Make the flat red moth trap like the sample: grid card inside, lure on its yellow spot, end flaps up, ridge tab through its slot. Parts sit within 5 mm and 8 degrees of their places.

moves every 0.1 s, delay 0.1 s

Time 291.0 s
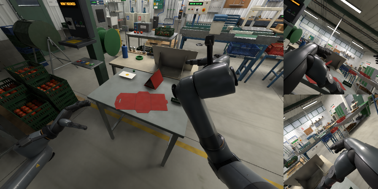C542 R558544348488531594599495514096t517487622i529606624m506607625r482607621e572611274 L432598322598513517510542410096t517513622i529394624m506393625r482393621e390601206

hold
B500500503
B502500509
B503500519
B505500530
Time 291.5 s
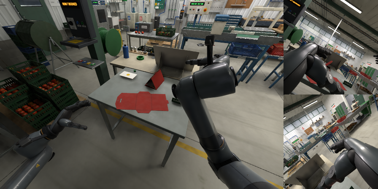C542 R558544348488531594599495514096t517487622i529606623m506607625r482607621e572611274 L432598322598513516510542410096t517513622i529394624m506393625r482393621e389601206

R498500501 L499500500 B506500539
B508500547
L499500499 B509500553
B510501560
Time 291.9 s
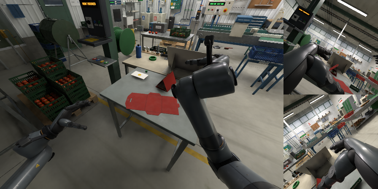C542 R558544348488531594599495514096t517487622i529606623m506607625r482607621e573611272 L432598321598513516510542410096t517513622i529394624m506393625r482393621e389601207

L499500500 B511501566
R499500500 B512501571
B512501575
B513501579
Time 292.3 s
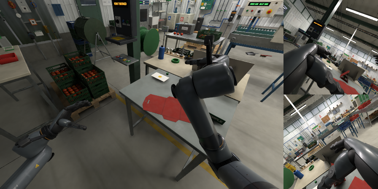C542 R558544348488531594599495514096t517487622i529606623m506607625r482607621e574611271 L432598321598513516510542410096t517513622i529394624m506393625r482393621e389600208

B514501581
B514501581
B513501580
B513501579
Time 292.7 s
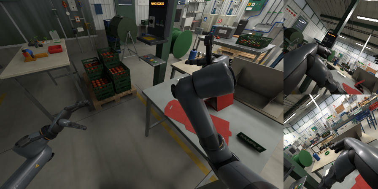C542 R558545348488531594599495514096t517487622i529606623m506607625r482607621e574611271 L432598321598513516510542410096t517513622i529394624m506393625r482393621e389600208

B513501577
B512501574
B511501568
B511501562
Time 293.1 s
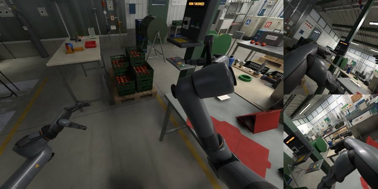C542 R558545348488531594599495514096t517487622i529606623m506607625r482607621e574611271 L432598321598513516510542410096t517513622i529394624m506393625r482393621e389600207

B510501555
L501500500 B508501548
B506501540
R501499499 B505501532
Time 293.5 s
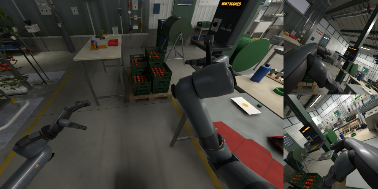C542 R558545348488531594599494514096t517487622i529606623m506607625r482607621e573611272 L432598321598513516510542410096t517513622i529394624m506393625r482393621e389600206

B504501523
R501500499 L501500500 B503501514
R502500499 L502500501
B504501500
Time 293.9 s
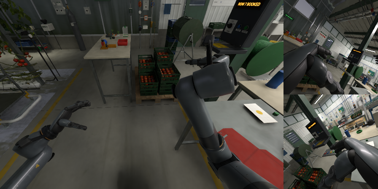C542 R558544348488531594599494514096t517487622i529606623m506607625r482607621e572611274 L432598321598513517510542410096t517513622i529394624m506393625r482393621e390601205

B511501499
B519500499
B526500498
B534500497
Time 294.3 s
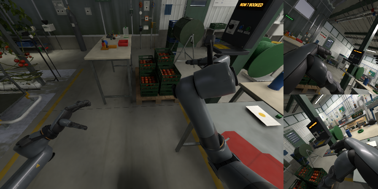C542 R558544348488531594599494514096t517487622i529606623m506607625r482607621e572611273 L432598322598513517510542410096t517513622i529394624m506393625r482393621e390601205

B540500496
L500500501 B546500496
B552500496
R500501502 B557500497
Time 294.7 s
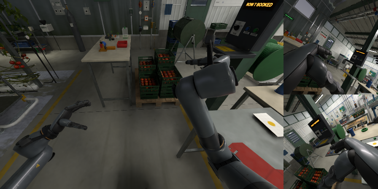C542 R558544348488531594599495514096t517487622i529606623m506607625r482607621e572611272 L432598322598513517510542410096t517513622i529394624m506393625r482393621e389601203

B561500497
B564500497
B567499496
B569499496
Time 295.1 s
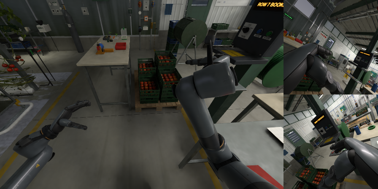C542 R558544348488531594599495514096t517487622i529606623m506607625r482607621e572611271 L432598322598513517510542410096t517513622i529394624m506393625r482393621e389601202

B571499498
B571500500
B571500500
B569500499
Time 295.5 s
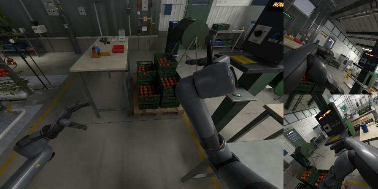C542 R558544348488531594599495514096t517487622i529606623m506607625r482607621e572611270 L432598321598513516510542410096t517513622i529394624m506393625r482393621e389601202

B567499498
B564499499
B561500500
B557500502
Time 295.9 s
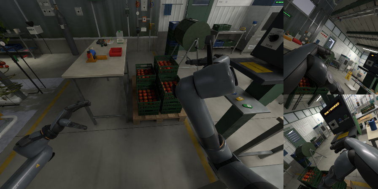C542 R558545348488531594599495514096t517487622i529606623m506607625r482607621e572611270 L432598321598513516510542410096t517513622i529394624m506393625r482393621e389601202

B552500500
B547500499
B540500499
B534500500
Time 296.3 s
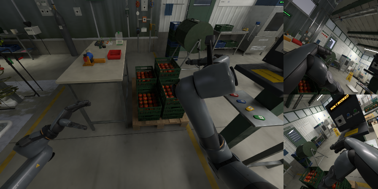C542 R558545348488531594599495514096t517487622i529606623m506607625r482607621e572611271 L432598321598513516510542410096t517513622i529394624m506393625r482393621e390601203

B527500500
B519500500
B512500500
hold
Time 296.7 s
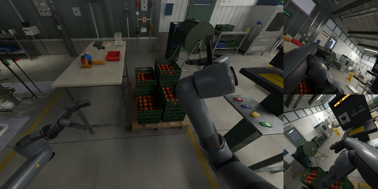C542 R558545348488531594599495514096t517487622i529606623m506607625r482607621e572611273 L432598321598513516510542410096t517513622i529394624m506393625r482393621e390601204

B501500497
B500500492
B501500486
B502500480
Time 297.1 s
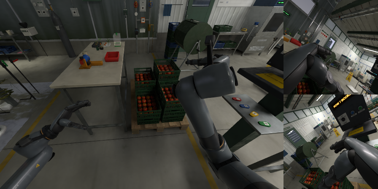C542 R558544348488531594599494514096t517487622i529606623m506607625r482607621e572611275 L432598322598513516510542410096t517513622i529394623m506393625r482393621e390601205

B503500474
R501500500 L501500501 B504500468
B504500462
B505500457
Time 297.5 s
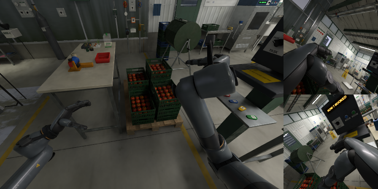C542 R559544348488531594599494514096t517487622i529606623m506607625r482607621e571611275 L432598322598513516510542410096t517513622i529394624m506393625r482393621e390601204

B505499452
R501500500 L501500500 B506499448
B506499444
B507499440
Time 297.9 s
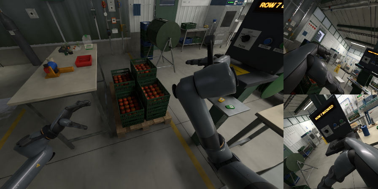C542 R559544348488531594599494514096t517487622i529606623m506607625r482607621e571611275 L432598322598513516510542410096t517513622i529394624m506393625r482393621e390601203

B507499435
R501500500 B508499431
B508499428
B509499425
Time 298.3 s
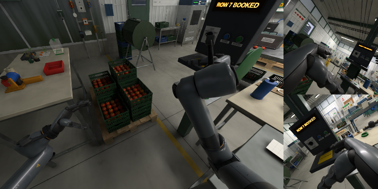C542 R559544348488531594599494514096t517487622i529606623m506607625r482607621e571611276 L432598322598513516510542410096t517513622i529394624m506393625r482393621e390601202

B509499423
R501500499 B509499421
L501500500 B509499419
B509499416
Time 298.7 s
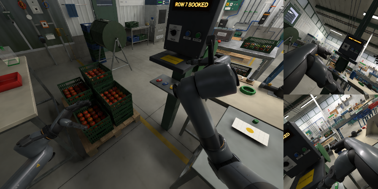C542 R559544348488531594599495514096t517487622i529606623m506607625r482607621e571611276 L432598322598513516510542410096t517513622i529394624m506393625r482393621e390601202

B509499415
B509499415
B509499416
L500499500 B509499416
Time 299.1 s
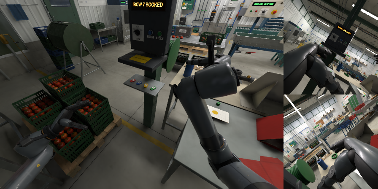C542 R559544348488531594599495514096t517487622i529606623m506607625r482607621e570611276 L433598322598513516510542410096t517513622i529394624m506393625r482393621e390601202

B509499416
B509499417
B509499418
B509499420
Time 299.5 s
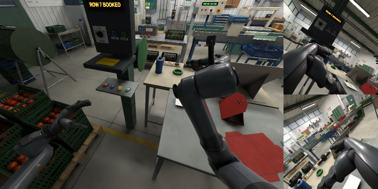C542 R559544348488531594599495514096t517487622i529606623m506607625r482607621e571611276 L433598322598513516510542410096t517513622i529394624m506393625r482393621e390601202

B509499423
R500500500 B508499426
B508499429
B507499431
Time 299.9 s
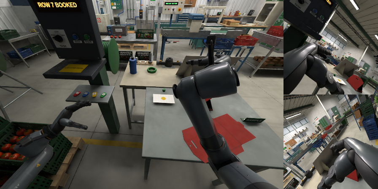C542 R559544348488531594599495514096t517487622i529606623m506607625r482607621e571611275 L433598322598513516510542410096t517513622i529394624m506393625r482393621e390601202

B507499435
B507499439
B506499443
R499500500 B505499448
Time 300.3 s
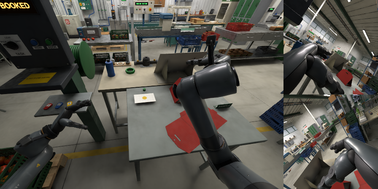C542 R559544348488531594599495514096t517487622i529606623m506607625r482607621e571611275 L433598322598513516510542410096t517513622i529394624m506393625r482393621e390601203

L499500499 B505499452
B505499457
B504499463
B503499468
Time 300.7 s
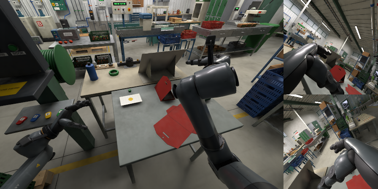C542 R559544348488531594599495514096t517487622i529606623m506607625r482607621e571611275 L432598322598513516510542410096t517513622i529394624m506393625r482393621e390601204

B503499473
B502499479
R499500500 B501499485
R498500501 L499500499 B501499491
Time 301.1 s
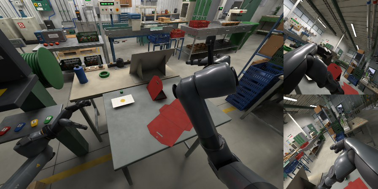C542 R559544348488531594599495514096t517487622i529606623m506607625r482607621e572611274 L432598322598513516510542410096t517513622i529394624m506393625r482393621e389601205

hold
hold
hold
hold
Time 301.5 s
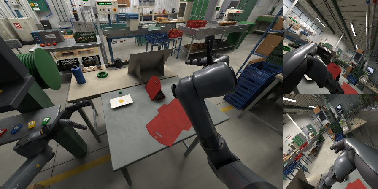C542 R558544348488531594599495514096t517487622i529606623m506607625r482607621e572611274 L432598322598513516510542410096t517513622i529394623m506393625r482393621e390601206

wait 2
Lm500501500 B500500500
Lm500515500r501508501
Lm500547486r503537497
Li500501500m500555466r505562472
Lm500543454r504556453
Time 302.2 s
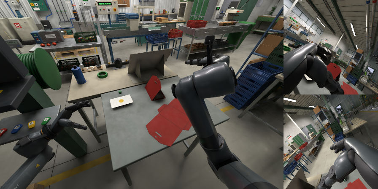C542 R558544348488531594599495514096t517487622i529606623m506607625r482607621e572611274 L432598322598513516510542410093t517513622i529394624m506412623r483405622e390601206

Lm500519464r502529451
Lm500506482
Lm500502494r500500490
Lr500500496
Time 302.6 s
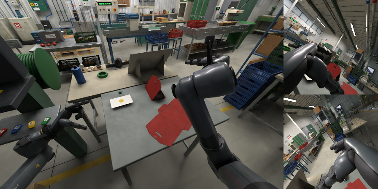C542 R558544348488531594599495514096t517487622i529606623m506607625r482607621e572611274 L432598322598513517510542410071t517513622i529395624m506455577r487460570e390601206

Rm500499500 Lr500500498
Rm500485500r501492501
Rm500453486r503463497
Ri500499500m500445466r505438472
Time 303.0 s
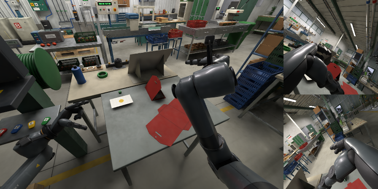C542 R558544348488531594599495514096t517487622i529606623m506598625r482602622e572611274 L432598322598513516510542410071t517513622i529395624m506456575r487460567e390601206

Rm500457454r504445451
Rm500481464r502471454
Rm500494482r500493474
Rm500498494
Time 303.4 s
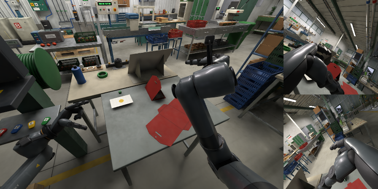C542 R558544348488531594599495514071t517487622i529605624m506545578r487540574e572611274 L432598322598513516510542410071t517513622i529395624m506456575r487460567e390601206

Rr500500495
R501504501499497499500r500501496 Lt500495502i499510502
R502511503498492497500 Lt500489502i498516500
R504518505498488496500 Lt500489501i499515498
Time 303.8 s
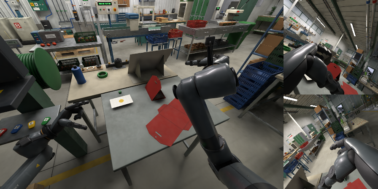C542 R558546348485532594598493518071t517487622i529605624m506544575r487540568e573612273 L432598322598513516510542410066t517511623i528400625m506456575r487460567e390601205

R505523505498485496500 Lt500489500i499512492
R505525506497483495500 Lt500491496i499511486
R505525506497482494500e517508464 Lt500488489i499511487
R504524507497482494500e518505467 Lt500487485i499509492
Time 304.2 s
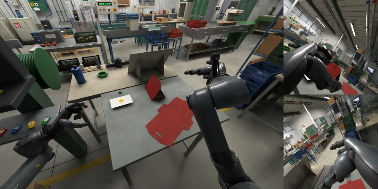C542 R560556351467538586591488541071t517487622i529605624m506544575r487540567e577617260 L432598322598513516510542410041t517496622i527420614m506456575r487460567e389601206

R504524507497483495500e516502471 Lt500489487i500503497
R505525507496483495500 Lt500495496i500501499
R505525507496483494500 Lt500497502i499507498m500500498r500500499
R504525507497483494500 Lt500497499i500501500m500500499r500499500
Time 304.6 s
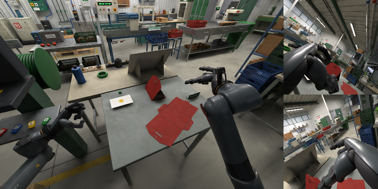C542 R561567354449546573575483564071t517487622i529605624m506544575r487540567e585618247 L432598322598513516510542410027t517484609i527425609m506456575r487460567e390601206

R504525508497483494500 Lt501493496i500505499m500500499r500500499
R504524508497483495500 Lt501485494i499509497m500500497r500500497
R504525508496483495500 Lt500500499i500498501m500500501r500500501
R503525508496483494500
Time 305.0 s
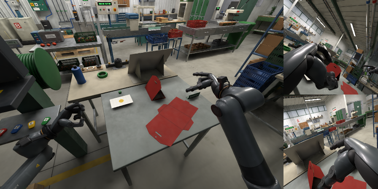C542 R562579357436554555555481582071t517487622i529605624m506544575r487540567e593615240 L432598322598513516510542410012t518474606i526434606m506456573r487460565e390601206

R503525508496483494500 Lt499508502r500500502
R503525508496482495500
R503524508497482495500
R503524508497483495500
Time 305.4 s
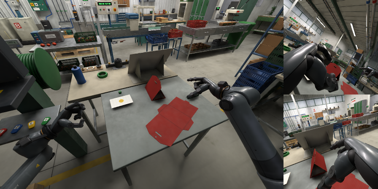C542 R563590359429562533529483594071t517487622i529605624m506544575r487540567e601608240 L432598322598513517510542410023t517480608i526427609m506456575r487460567e390601206

R503524508496483494500
R502525508496483494500
R502525508497483494500
R502525508497483494500
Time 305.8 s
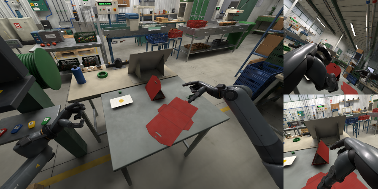C542 R564601362429570512503486599071t517487622i529605624m506544575r487540567e606601246 L432598322598513517510542410023t517481608i526427609m506456575r487460567e390601206

R502524508497483494500
R502524508497482495500
R501524508496482494500
R501525508496483494500
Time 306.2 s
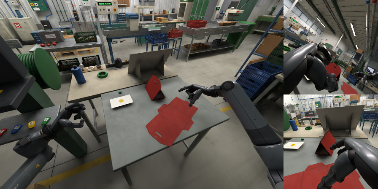C542 R565612365435575489475492596071t517487622i529605624m506544575r487540567e605598257 L432598322598513517510542410023t517481608i526427609m506456575r487460567e389601206

R501525508497483494500
R501525508497483494500
R501525508497483494500
R501524507497484494500
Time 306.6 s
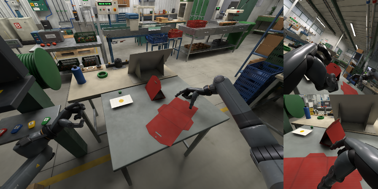C542 R566624368447579470450500587071t517487622i529605624m506544575r487540567e600593272 L432598322598513517510542410023t517481608i526427609m506456575r487460567e389601206

R501520506497486495500
R501514504498491496500
hold
hold
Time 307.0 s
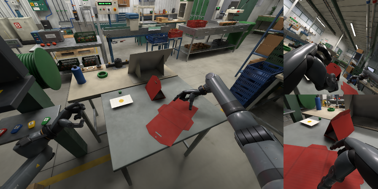C542 R567631369458581458436507576071t517487622i529605624m506544575r487540567e592587284 L432598321598513517510542410023t517481608i526427609m506456575r487460567e390601205

hold
hold
R499510499
R498520498500499500500
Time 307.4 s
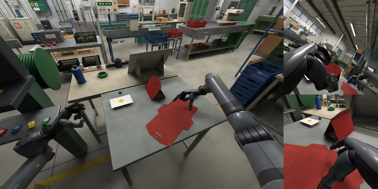C542 R567632370459581458436507577071t517487622i529605624m506544575r487540567e591587285 L432598322598513517510542410023t517481608i526427609m506456575r487460567e389601206

R498523497
R499520498
R500517498
R499512498
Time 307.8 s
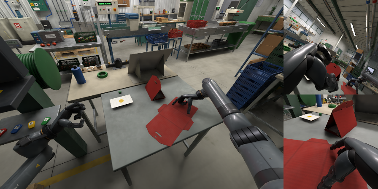C542 R566641368459581458435507576071t517487622i529605623m506544575r487540567e589589285 L432598322598513517510542410023t517481608i526427609m506456575r487460567e389601206

R495509494500504499500
R489508489499507499500
R485508485498508499500
R484508483498509499500
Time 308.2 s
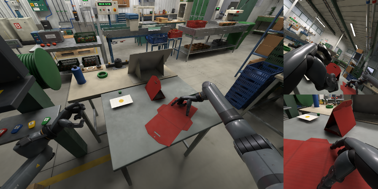C542 R564642367456581462441505580074t517486621i529607623m506544575r487540567e591594280 L432598322598513516510542410023t517481608i526427609m506456575r487460567e389601206

R483508481499509499500i500497501
R483507481499509499500t499502501
R483507482498509500500i500495502
R484507482498509500500t498503501
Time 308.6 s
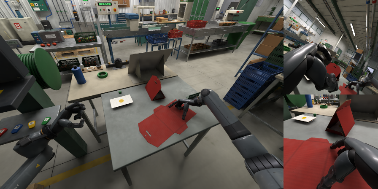C542 R557642360451582469453505588074t518486621i529608622m506544575r487540567e597601267 L432598322598512516510542410023t517481608i526427609m506456575r487460567e390601206

R484507482498508500500i499494502e508508475
R485507483499507500500i499492502
R490506489499504500500i499491502
R495505494t499504501i499491502
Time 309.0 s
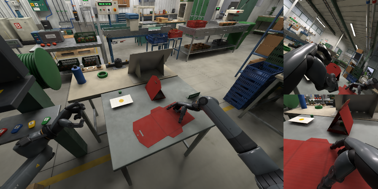C542 R551642355447581475463505593073t517486621i529607623m506544575r487540567e600604257 L432597322598513516510542410023t517481608i526427609m506456575r487460567e390601206

R498503498t499504501i499491502
R500499498498500499500i499490503
R500494498t499504501i499489503
R500490499t500501501i499490503
